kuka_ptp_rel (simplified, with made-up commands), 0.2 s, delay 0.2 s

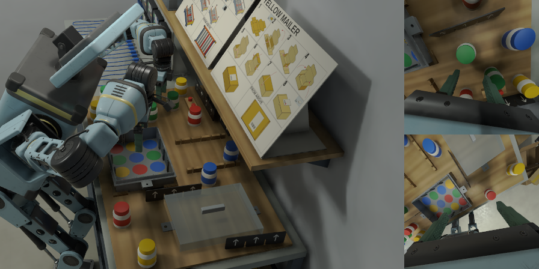R joints 156 46 -90 113 -54 104 -108, 384 -197 305, 0 0 -100, 0 -100 0, 110. L joints 128 68 -86 128 101 -97 51, 391 295 133, 0 0 -100, 19 98 0, 54. Torso joints 387. Base. Camera 550 -1309 1208, 1 78 -62, 100 5 8

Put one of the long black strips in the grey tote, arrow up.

L: PTP_REL {A1 -0.91, A2 0.39, A3 0.37, A4 -4.51, A5 -1.12, A6 -0.50, A7 -12.70}
L: GRIP(26.2)
